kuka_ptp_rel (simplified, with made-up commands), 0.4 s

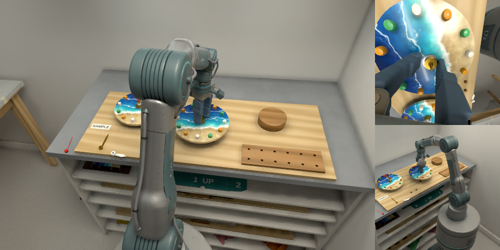R joints 4 21 100 3 68 -71, 517 -22 84, -15 6 -99, -89 42 17, 36. Torso joints 49. Base. Camera -201 -171 789, 68 19 -71, 21 -98 -5

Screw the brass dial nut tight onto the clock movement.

PTP_REL {A1 -1.99, A2 -0.44, A3 0.67, A4 -7.83, A5 -1.14, A6 -44.21}
